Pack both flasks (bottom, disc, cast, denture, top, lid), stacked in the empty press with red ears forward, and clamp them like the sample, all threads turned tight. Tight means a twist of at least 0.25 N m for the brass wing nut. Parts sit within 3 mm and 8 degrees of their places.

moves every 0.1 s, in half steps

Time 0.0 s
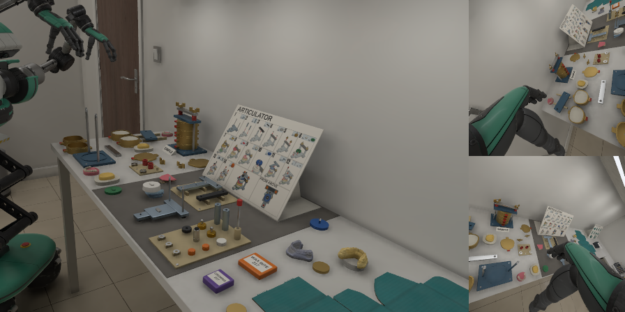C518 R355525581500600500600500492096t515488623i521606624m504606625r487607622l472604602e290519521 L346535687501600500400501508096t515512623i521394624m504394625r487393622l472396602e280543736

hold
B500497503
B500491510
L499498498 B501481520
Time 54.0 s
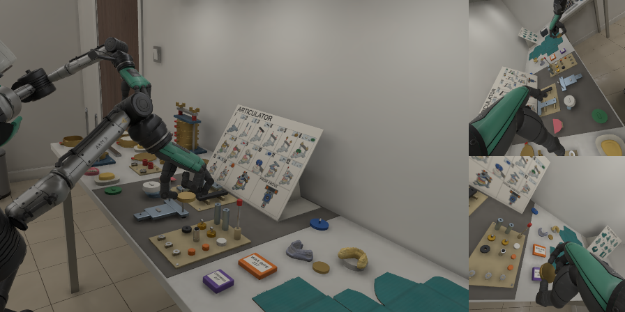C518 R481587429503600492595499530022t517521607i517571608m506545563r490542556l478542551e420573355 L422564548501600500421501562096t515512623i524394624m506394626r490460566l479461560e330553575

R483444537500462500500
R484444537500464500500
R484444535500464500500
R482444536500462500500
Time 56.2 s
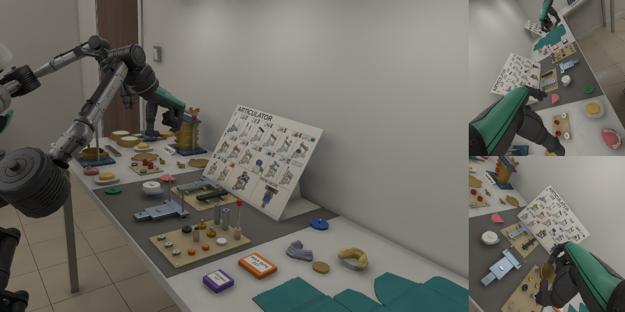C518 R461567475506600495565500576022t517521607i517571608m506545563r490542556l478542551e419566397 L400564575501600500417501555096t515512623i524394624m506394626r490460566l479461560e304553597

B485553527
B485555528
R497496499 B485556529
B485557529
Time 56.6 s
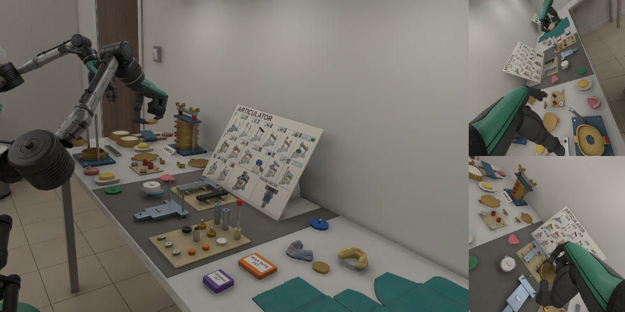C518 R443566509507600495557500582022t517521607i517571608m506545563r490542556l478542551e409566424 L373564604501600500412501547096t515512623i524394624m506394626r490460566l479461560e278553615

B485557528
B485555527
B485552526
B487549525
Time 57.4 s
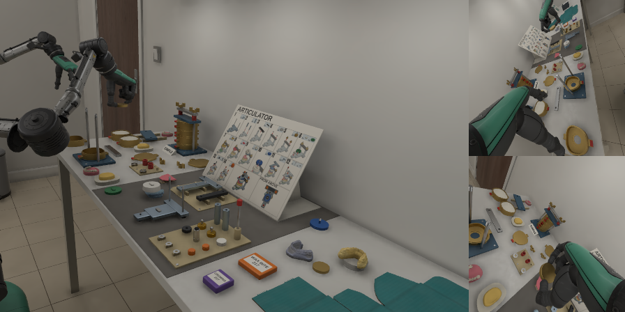C518 R407566561508600496545500589022t517521607i517571608m506545563r490542556l478542551e386566472 L324564644501600500406501534096t515512623i524394624m506394626r490460566l479461560e229553641

B494524512
B495517509
B497510505
hold
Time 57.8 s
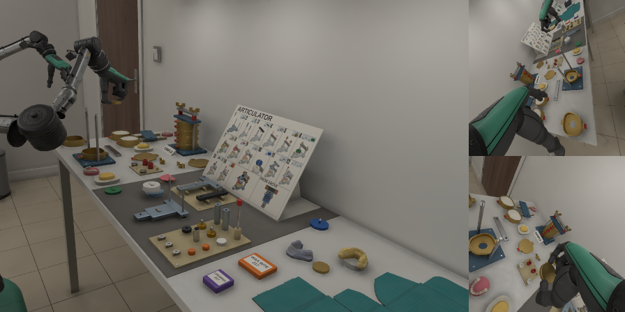C518 R399566570508600496543500591022t517521607i517571608m506545563r490542556l478542551e381566480 L314564651501600500405502532096t515512623i524394624m506394626r490460566l479461560e219553645

hold
hold
hold
hold
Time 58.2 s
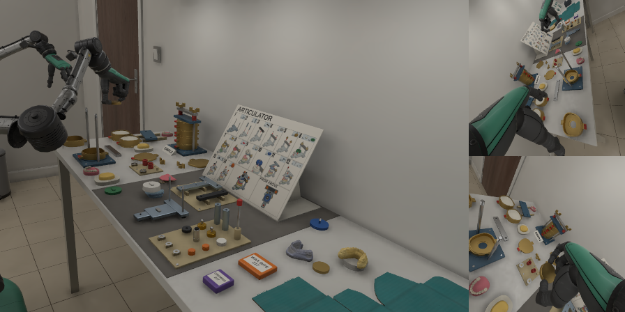C518 R400567569508600497543500590022t517521607i517571608m506545563r490542556l478542551e381566480 L315564650501600500405501532096t515512623i524394624m506394626r490460566l479461560e220553645

hold
hold
hold
R489492510
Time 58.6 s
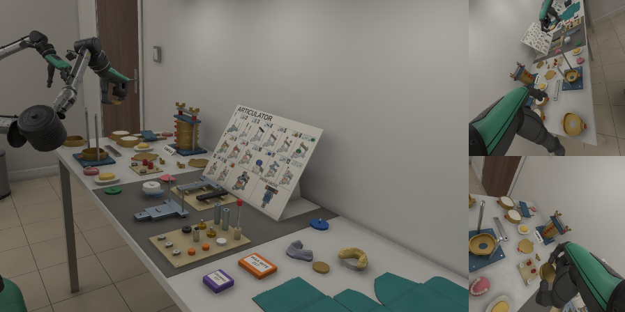C518 R400566569508600497543500590022t517521607i517571608m506545563r490542556l478542551e381566480 L315564650501600500405501532096t515512623i524394624m506394626r490460566l479461560e219553645

R474486524
R451496546501500502500
R433512564499500503500
R426522572499500503500
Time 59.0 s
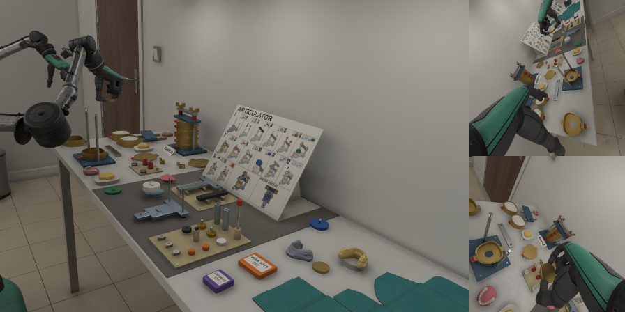C518 R393566576507600497543500591022t517521607i517571608m506545563r490542556l478542551e382565488 L315564650501600500405501532096t515512623i524394624m506394626r490460566l479461560e219553645

R428526571
R427532569501502502500
R431538567e492506557
R437550562502500504500e492512546
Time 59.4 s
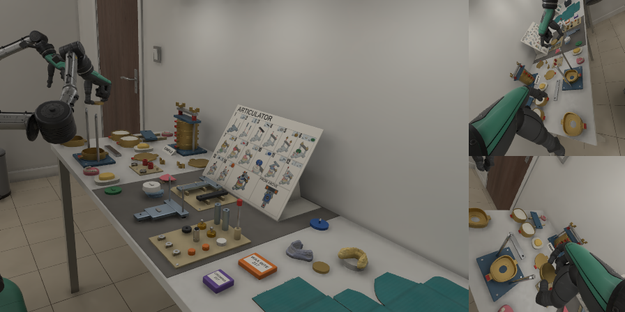C518 R375573593506600496544501590022t517521607i517571608m506545563r490542556l478542551e380567501 L315564650501600500405501532096t515512623i524394624m506394626r490460566l479461560e219553645

R444566554
R458582541501500502500
R471592527
R485600514
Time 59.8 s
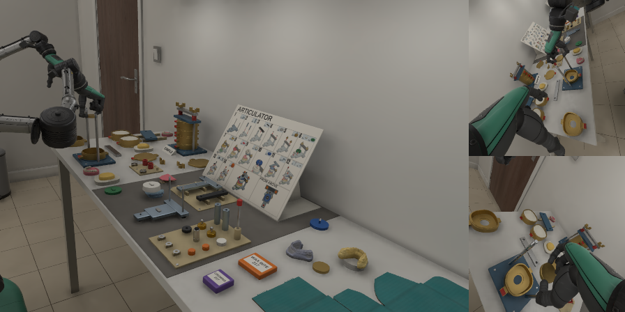C518 R366587602504600496543501590022t517521607i517571608m506545563r490542556l478542551e379574507 L315564650501600500405501532096t515512623i524394624m506394626r490460566l479461560e219553645

R494604505
R498602501e497544479
R500596500e497538479
R500572500e495530485
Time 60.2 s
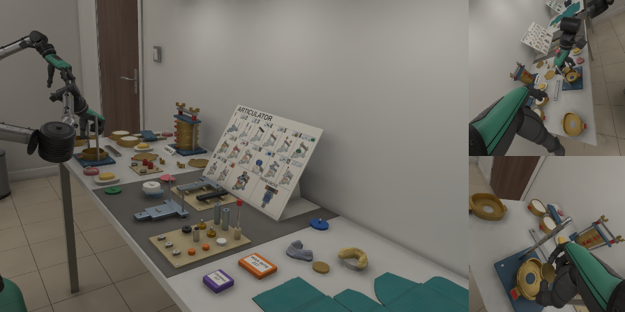C518 R365612603504600497543501590022t517521607i517571608m506545563r490542556l478542551e378583503 L315564650501600500405501532096t515512623i524394624m506394626r490460566l479461560e219553645

R502548499e496520491
R502528499
R499518498
R500508500
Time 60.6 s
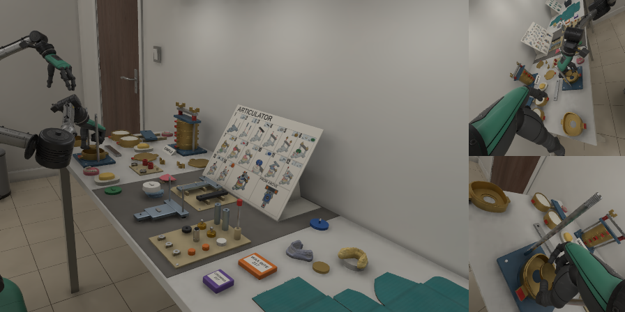C518 R365620603504600497543501590022t517521607i517571608m506545563r490542556l478542551e377587502 L315564650501600500405501532096t515512623i524394624m506394626r490460566l479461560e219553645

R500506500
hold
hold
R500500500
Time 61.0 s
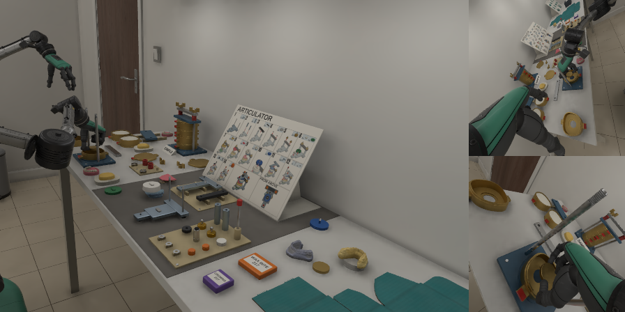C518 R365621603504600497543501590022t517521607i517571608m506545563r490542556l478542551e377587501 L315564650501600500405501532096t515512623i524394624m506394626r490460566l479461560e219553645

hold
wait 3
R497498499
hold
hold
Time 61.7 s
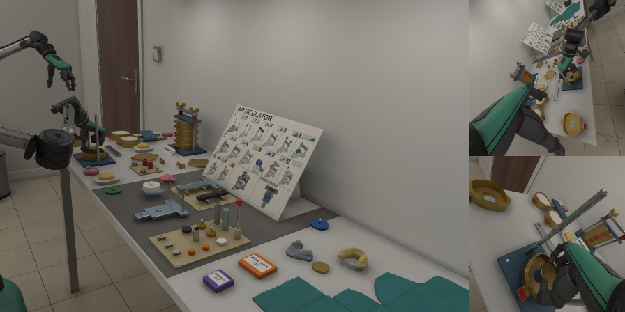C518 R365621603504600497543501590022t517521607i517571608m506545563r490542556l478542551e377587501 L315564650501600500405501532096t515512623i524394624m506394626r490460566l479461560e219553645

hold
R498500496
R498504496
R498506496
R499506498
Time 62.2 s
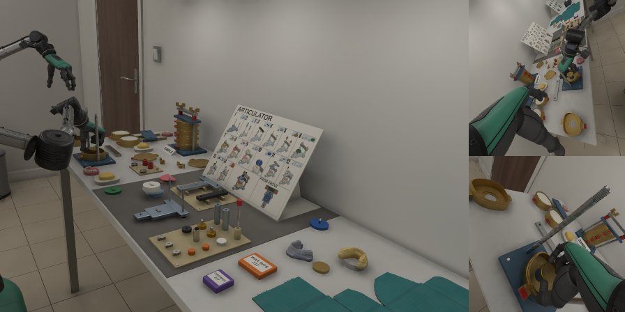C518 R364622602504600497543501590022t517521607i517571608m506545563r490542556l478542551e377588501 L315564650501600500405501532096t515512623i524394624m506394626r490460566l479461560e219553645

hold
R500500500
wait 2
Rt499502500i500497499
Rt499500500i500499500
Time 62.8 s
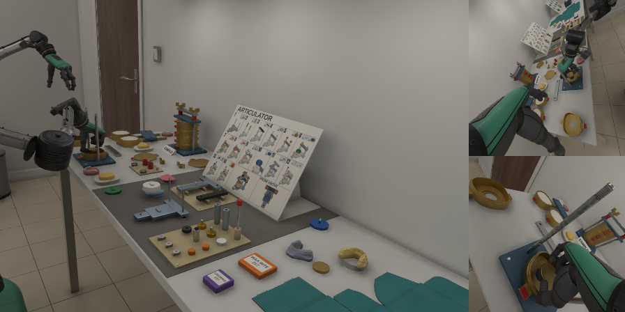C518 R364622602504600497543501590022t517521607i517571608m506545563r490542556l478542551e377588501 L315564650501600500405501532096t515512623i524394624m506394626r490460566l479461560e219553645

Rt500499500i500501500
Rt500498500i500502500
Rt500497500i499505500m500499503r500499502l500499502
Rm500499507r500499504l500499503
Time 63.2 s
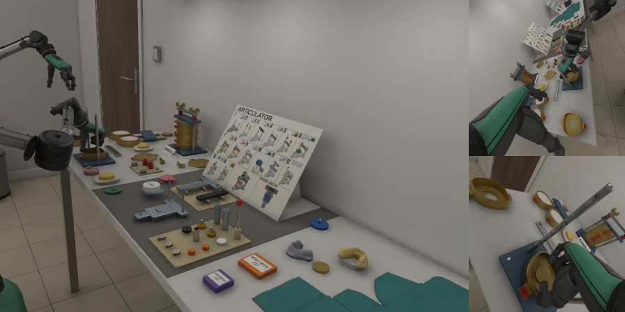C518 R364622602504600497543501590024t516520607i517573608m506545563r490542556l478542551e377588501 L315564650501600500405501532096t515512623i524394624m506394626r490460566l479461560e219553645

Rm500498507l501498506
Rm500500506r500499506l501499503
R500498500m500500505
R500492500r500500504l500500502
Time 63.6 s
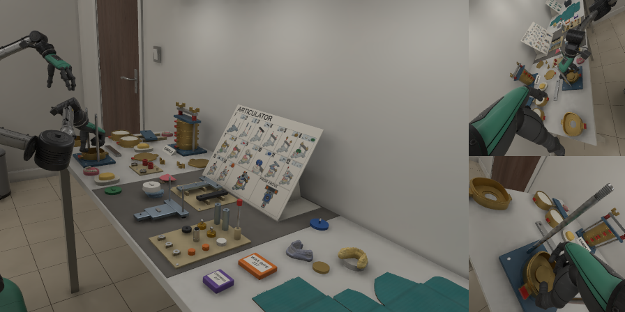C518 R364622602504600497543501590027t516518607i516576608m506543572r490540563l478540556e377588501 L315564650501600500405501532096t515512623i524394624m506394626r490460566l479461560e219553645

R500484500r500500502l500500503
R497476499r500500502l500500502
R497476499l500500502
R500480500r500500501l501500501
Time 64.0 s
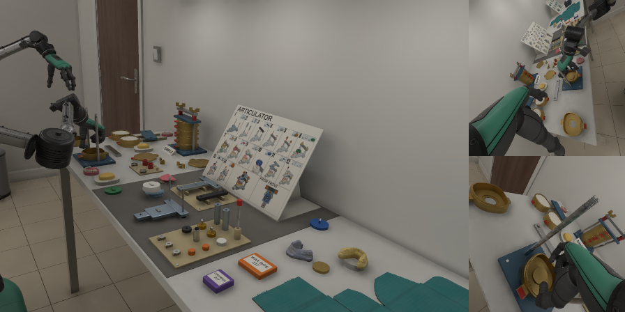C518 R364618602504600497543501590027t516518607i516576608m506543574r490540565l478540558e377586502 L315564650501600500405501532096t515512623i524394624m506394626r490460566l479461560e219553645

R500486500
R500490500l501499501
hold
R500496500
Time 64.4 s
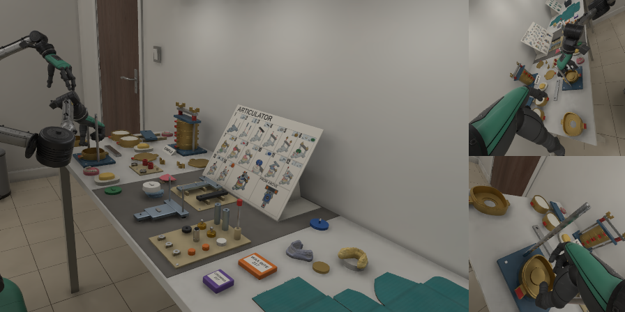C518 R364616602504600497543501590027t516518607i516576608m506543574r490540566l479539560e377585502 L315564650501600500405501532096t515512623i524394624m506394626r490460566l479461560e219553645

hold
hold
hold
Lt505497501i500498499
Lt533476502i500491496m500492499r500501505l500500501
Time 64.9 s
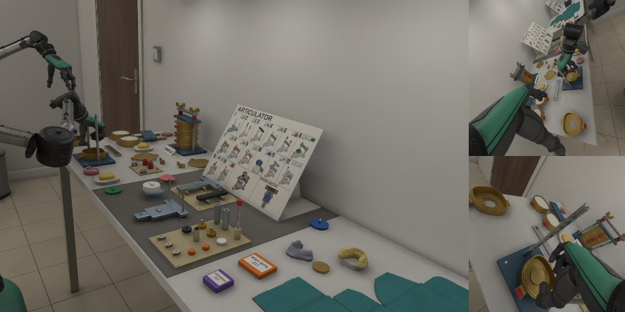C518 R364616603504600497543501590027t516518607i516576608m506543574r490540566l479539560e377585502 L315564650501600500405501532096t516511623i524394624m506394626r490460566l479461560e219553645

Lt556447489i502475486m500481495r498491535l499500514
Lt553420469i503465476m499467487r493449554l492479540
Lt517413453i502471477m499463480r493405531l483437537
Lt487435462m499478487r495411501l481423513
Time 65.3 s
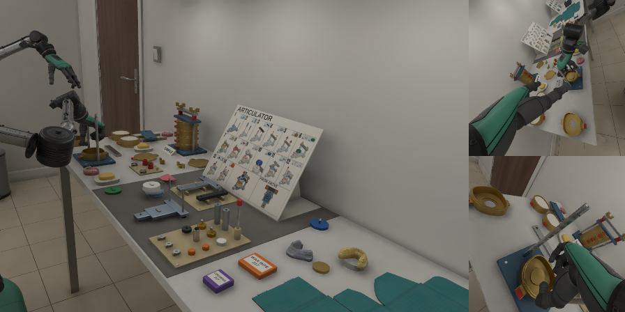C518 R364616603504600497543501590027t516518607i516576608m506543574r490540566l479539560e377585502 L315564650501600500405501532057t580433596i526362604m505360614r484413621l472440600e219553645

Lt478465479m499489491r499449482l484440488
Lt490489493i499502501m499499498r500486491
Lt496505505i494522518m499521513r500506504l497495495
Lt493520512i491554528m499569517r502548516l503521512
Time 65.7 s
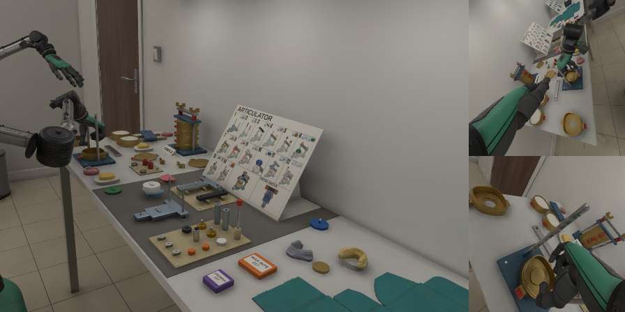C518 R364616603504600497543501590027t516518607i516576608m506543574r490540566l479539560e377585502 L315564650501600500405501532025t561401577i524366607m504355610r483364606l457381589e219553645

Lt482534512i492578520m501598484r505588493l513559511
Lt470543501i497568506m503579458r506582461l519575479
Lt472536493m502536457r506546447l515555459
Lt481523493i501513497l510521462
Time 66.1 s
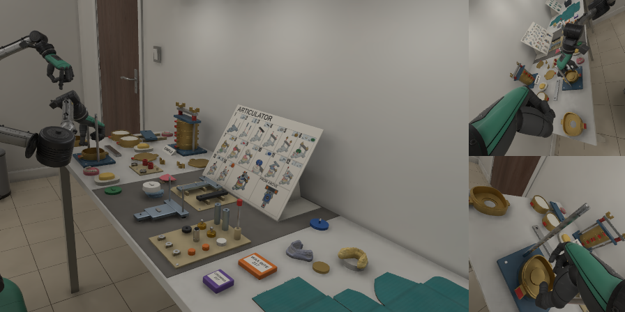C518 R364616603504600497543501590027t516518607i516576608m506543574r490540566l479539560e377585502 L315564650501600500405501532000t532444585i517448626m506455584r490458579l475460577e219553645

Lt490511495i500504499m500502493
Lt494503497m500500495l501500495
R499488498 L507500492500498500500t497501498m500500496
R499468498 L522502481501492497500
